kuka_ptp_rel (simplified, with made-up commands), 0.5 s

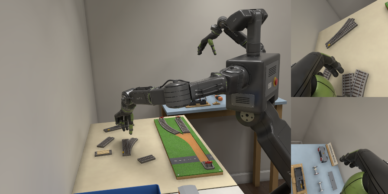R joints 102 68 -58 101 -97 101 -151, 451 -369 360, 0 0 -100, 100 0 0, 96, tips 15 -12 123, 21 106 124, 4 106 125, -13 107 122, -28 104 102. L joints 96 80 -106 96 98 -44 -12, 486 416 74, -1 -1 -100, -92 39 0, 46, tips 15 -17 124, 24 -77 126, 6 -77 125, -10 -40 66, -22 -39 60. Torso joints 410. Base. Camera -427 1355 572, 62 -74 -25, -78 -63 -7

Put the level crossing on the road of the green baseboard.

R: PTP_REL {A1 0.11, A2 -0.02, A3 0.04, A4 -0.02, A5 0.04, A6 0.12, A7 0.00}
L: PTP_REL {A1 -7.12, A2 -10.70, A3 2.27, A4 -40.74, A5 33.01, A6 -16.70, A7 -52.00}
L: GRIP(45.7)
